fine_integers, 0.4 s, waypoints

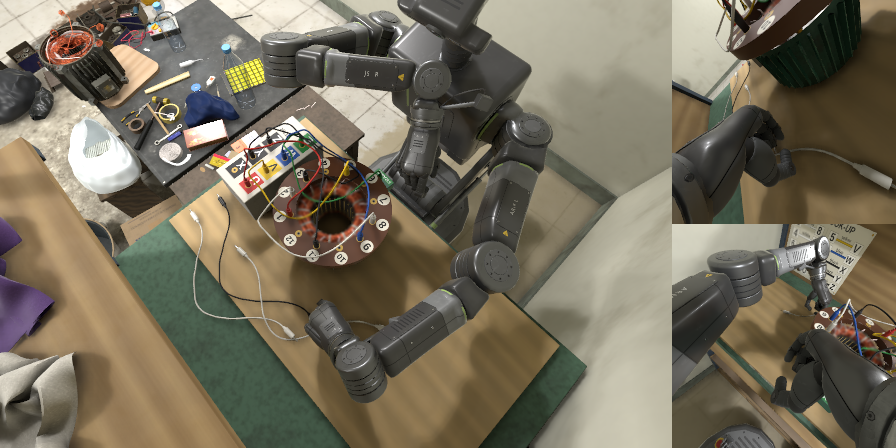R 304 155 153, -12 32 -94, 94 34 0, 14, tips 17 26 106, 18 67 108, 7 44 74, -10 41 66, -22 39 59. L 657 225 38, 0 0 -100, 8 100 0, 6, tips 18 -32 105, 18 -63 106, 6 -43 73, -10 -40 65, -21 -39 59. Base. Camera 687 294 832, -23 -29 -93, -74 67 -2
30372,15538,15298,-16284,-23286,-2846,1426,1749,2622,10594,1753,6732,10788,659,4363,7374,-1012,4075,6585,-2167,3903,5920,65689,22491,3801,-1323,-31386,-8,649,1756,-3152,10529,1800,-6260,10611,628,-4342,7296,-970,-4025,6478,-2111,-3936,5850,0,0,0

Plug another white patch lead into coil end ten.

30348,15509,15313,-16284,-23290,-2847,1437,1745,2616,10597,1755,6738,10784,660,4438,7308,-1013,4073,6596,-2141,3907,5926,65690,22734,950,-1329,-31397,-9,12,1855,-3764,10306,1986,-5381,10375,630,-4328,7230,-969,-4022,6413,-2117,-3976,5744,-10,-10,3
